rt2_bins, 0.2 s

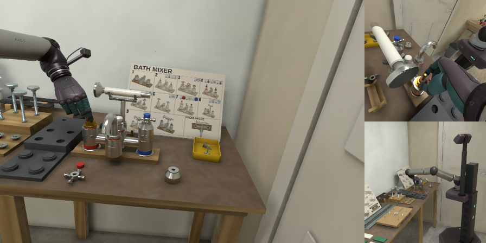R 584 165 130, 26 -25 -93, -62 -79 4, 6, tips 14 32 123, 15 61 125, 7 45 62, -10 43 56, -22 42 51. Base. Camera 35 -284 407, 90 23 -36, 29 -95 12

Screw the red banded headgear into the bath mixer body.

0 128 128 128 128 127 115 255 128 128 128 128 128 128 128 128 128 128 128 128 128 128 128 128 128 128
